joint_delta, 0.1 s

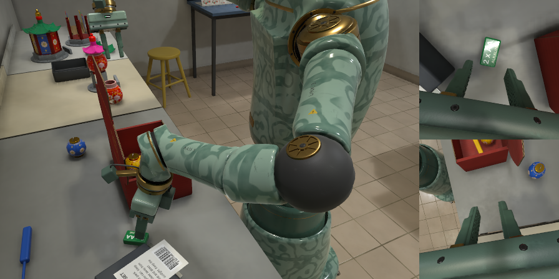R joints 112 38 -104 74 -83 97 -106, 556 -186 271, -13 40 -91, 95 33 1, 30. L joints 74 70 -90 117 82 -73 -119, 444 318 63, 25 -7 -97, -23 -97 1, 50. Torso joints 309. Base. Camera 342 813 599, -7 -83 -55, -100 8 0

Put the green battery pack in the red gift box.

L467476493464453543490500 B500500500
